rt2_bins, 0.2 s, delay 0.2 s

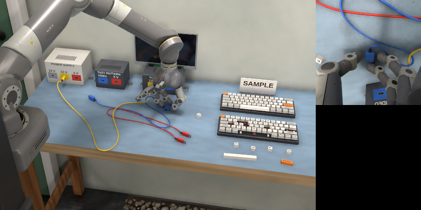R 594 -366 847, 0 0 -100, 26 97 0, 32, tips 0 -25 176, 30 121 160, 0 31 178, -30 6 175. Camera -733 -653 1822, 79 20 -58, 24 -97 0

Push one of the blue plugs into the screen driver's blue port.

0 128 128 125 128 128 128 201 128 128 128 128 128 128 128 128 128 128 128 128
